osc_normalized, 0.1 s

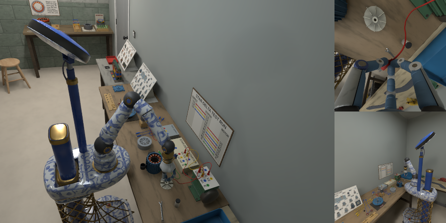R 387 -254 190, 4 -13 -99, 8 -99 14, 4, tips 0 -14 144, 6 6 142, -6 6 142. Base. Camera -45 -969 1302, 37 72 -59, 92 -38 11

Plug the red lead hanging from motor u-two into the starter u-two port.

[0.068, 0.032, 0.121, -0.019, -0.049, -0.057, 0.88, 0.000, 0.000, 0.000, 0.000, 0.000, 0.000, 0.000, 0.000, 0.000, 0.000, 0.000, 0.000]
